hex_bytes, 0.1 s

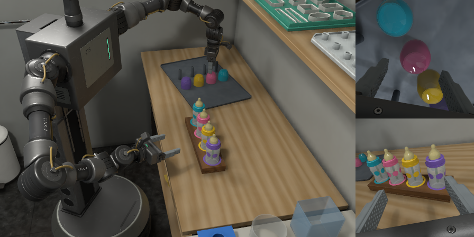R -28 889 1007, 79 20 58, 59 1 -80, 88. L 196 961 1732, 0 100 0, -28 0 -96, 77. Base. Camera 1855, 0 61 80, 100 -1 0

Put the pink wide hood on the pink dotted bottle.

8008008008008008003308017FE8838008008004BA800800800
